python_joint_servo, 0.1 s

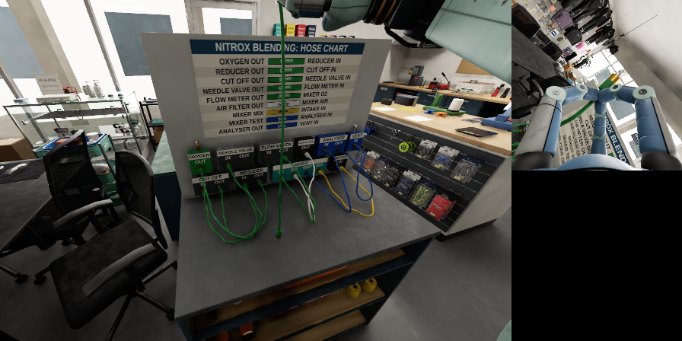R joints 35 -6 73 106 89 -18, 446 35 661, 52 84 17, 68 -53 51, 1, tips 0 -5 134, 6 6 129, -7 11 135. Torso joints 149. Base. Head -17 32. Camera 68 183 562, 81 -25 -52, -30 -95 0
arm.servo_j([0.609, -0.100, 1.276, 1.853, 1.546, -0.317])
arm.gripper.move(0.001)
arm.move_thumb(0.000, -0.005, 0.134)
arm.move_index(0.006, 0.006, 0.129)
arm.move_middle(-0.007, 0.011, 0.135)
torso.move(0.149)
base.move(0.000, 0.000, 0.000)
head.move(-0.303, 0.553)

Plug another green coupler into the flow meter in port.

arm.servo_j([0.611, -0.101, 1.276, 1.853, 1.547, -0.317])
arm.gripper.move(0.014)
arm.move_thumb(0.000, 0.016, 0.116)
arm.move_index(-0.010, -0.005, 0.114)
arm.move_middle(0.016, -0.009, 0.108)
base.move(0.000, 0.007, 0.000)
